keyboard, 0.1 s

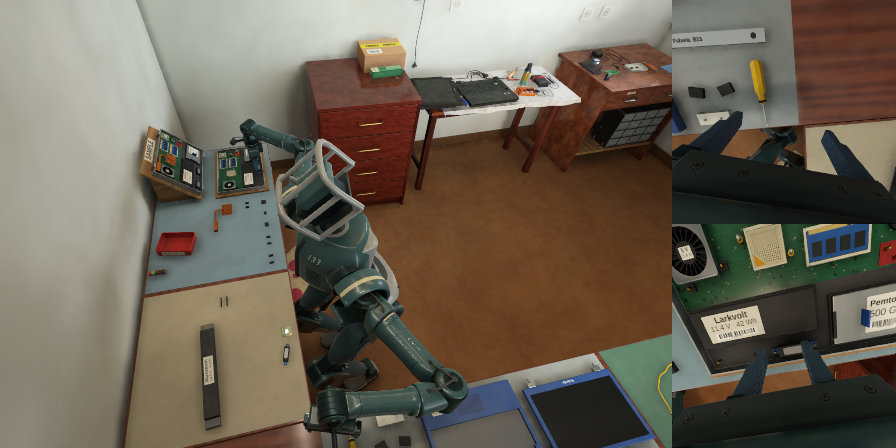R -390 1176 1427, -1 100 0, -24 0 97, 47. L -10 1086 249, 1 100 1, -99 1 12, 110. Base. Camera 1228, 0 75 66, 100 0 0

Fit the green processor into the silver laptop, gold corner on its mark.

R> a9 r2 s25 q3
